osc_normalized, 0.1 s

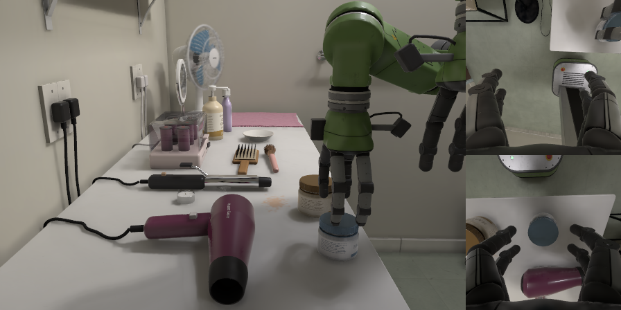R 449 80 89, 0 0 -100, 0 100 0, 84, tips 18 -50 147, 18 50 146, -18 50 146, -18 -50 146. L 350 245 196, 0 14 -99, 0 -99 -14, 126, tips 18 74 147, 18 -74 147, -18 -74 147, -18 74 147. Camera 589 659 337, 5 -96 -28, -100 -5 -1

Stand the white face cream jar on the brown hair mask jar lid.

[0.002, -0.006, -0.054, 0.000, 0.000, 0.000, -0.23, 0.000, 0.044, -0.004, 0.000, -0.032, 0.001, 0.000, -0.032, 0.001, 0.000, 0.032, 0.001, 0.000, 0.000, 0.000, 0.000, 0.000, 0.000, -1.00, 0.000, 0.000, 0.000, 0.000, 0.000, 0.000, 0.000, 0.000, 0.000, 0.000, 0.000, 0.000]
